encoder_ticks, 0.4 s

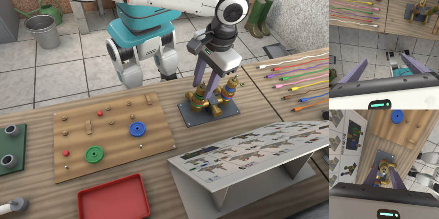R joints 107 23 -105 77 -73 85 -35, 536 -125 979, 0 0 -100, -100 7 0, 44. L joints 144 50 -106 108 131 -105 59, 341 228 1179, 0 0 -100, 0 -100 0, 128. Torso joints 355. Base. Camera 771 -459 1429, -43 36 -83, 57 82 6
3260,2310,848,2921,1215,3019,1651,44,3690,2617,842,3280,3537,859,2716,128,355,0,0,2048

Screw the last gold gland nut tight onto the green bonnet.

3233,2317,889,2923,1182,3040,1094,44,3689,2617,842,3281,3537,859,2717,128,355,0,0,2048
